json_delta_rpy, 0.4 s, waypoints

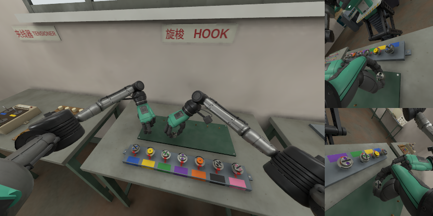R 496 45 64, 2 3 -100, -46 89 2, 24, tips 15 28 124, 24 66 125, 6 67 125, -9 40 61, -21 39 54. L 499 199 64, 3 -3 -100, 80 60 0, 23, tips 16 -28 124, 23 -66 125, 6 -67 125, -10 -40 60, -21 -40 54. Base. Camera 127 20 525, 76 18 -62, 21 -98 -2

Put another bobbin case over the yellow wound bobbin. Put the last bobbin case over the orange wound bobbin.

{"right": {"position": {"x": -67.2, "y": -74.0, "z": 27.1}, "rotation": {"roll": 8.6, "pitch": -3.5, "yaw": -8.2}, "grip": 0.09, "thumb": {"thumb_x": 1.0, "thumb_y": 12.0, "thumb_z": -3.0}, "index": {"index_x": -1.0, "index_y": -6.0, "index_z": -1.0}, "middle": {"middle_x": 0.0, "middle_y": -7.0, "middle_z": -1.9}, "ring": {"ring_x": -1.0, "ring_y": 1.0, "ring_z": -3.1}, "little": {"little_x": 0.0, "little_y": 1.0, "little_z": -2.0}}, "left": {"position": {"x": -68.1, "y": -28.3, "z": 26.6}, "rotation": {"roll": -10.1, "pitch": -0.8, "yaw": 22.9}, "grip": 0.08, "thumb": {"thumb_x": 0.2, "thumb_y": -11.7, "thumb_z": -3.3}, "index": {"index_x": -0.8, "index_y": 5.6, "index_z": -1.1}, "middle": {"middle_x": 0.0, "middle_y": 6.0, "middle_z": -2.0}, "ring": {"ring_x": 0.0, "ring_y": -1.0, "ring_z": -3.0}, "little": {"little_x": 0.0, "little_y": 0.0, "little_z": -2.0}}, "base": {"forward": -0.2, "left": 0.0, "turn_left": 0.0}}
